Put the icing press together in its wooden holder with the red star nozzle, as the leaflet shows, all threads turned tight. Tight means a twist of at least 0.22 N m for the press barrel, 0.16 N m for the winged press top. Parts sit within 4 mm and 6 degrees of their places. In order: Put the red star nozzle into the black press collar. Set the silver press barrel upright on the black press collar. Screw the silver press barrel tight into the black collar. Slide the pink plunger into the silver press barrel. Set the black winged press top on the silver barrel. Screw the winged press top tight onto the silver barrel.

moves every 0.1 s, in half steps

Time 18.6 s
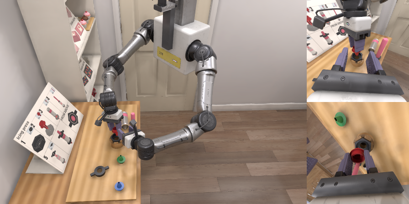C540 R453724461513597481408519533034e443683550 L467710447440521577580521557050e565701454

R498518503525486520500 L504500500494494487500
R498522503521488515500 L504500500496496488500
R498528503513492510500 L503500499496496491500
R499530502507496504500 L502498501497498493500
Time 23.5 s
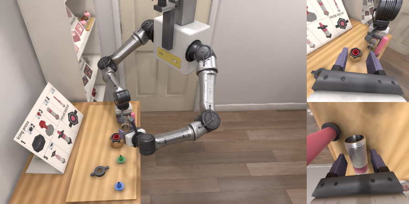C540 R460747499500600500402500482064e427698574 L468710447440533573579514559050e568698451

R499530502
R499518502
hold
hold
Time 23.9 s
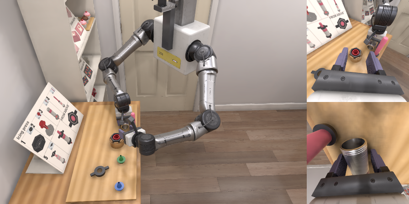C540 R459752499500600500402500482064e428700575 L468710447440533573579514559050e568698451

hold
R500500500500498500478 L500500500500500500526
hold
R500500500500500500500
hold
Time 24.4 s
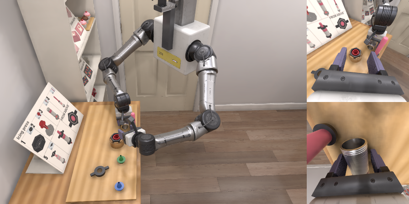C540 R459752499500600500402500481064e428700575 L468710447440533573579514559061e568698451

hold
hold
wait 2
R500500500500500500495
hold
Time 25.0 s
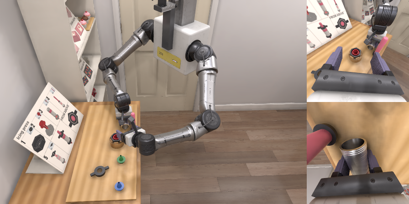C540 R459752499500600500402500481046e428700575 L468710447440533573579514559076e568698451

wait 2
R500496500
R500486500 L499500502498498499500
R498472499500502500500 L499498506498498496500
R498460499498506499500 L497498508497496493500
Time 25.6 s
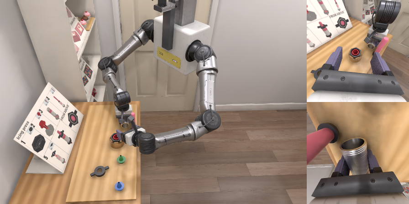C540 R459748499500600500402500482046e428699574 L468710448439534572579514560076e569698451

R498458499498512496500 L496496510496496491500
R497464498495520492500 L494496513496496491500
R494472494495528490500 L494496513496496491500
R492478495494534487500 L494498513496494491500
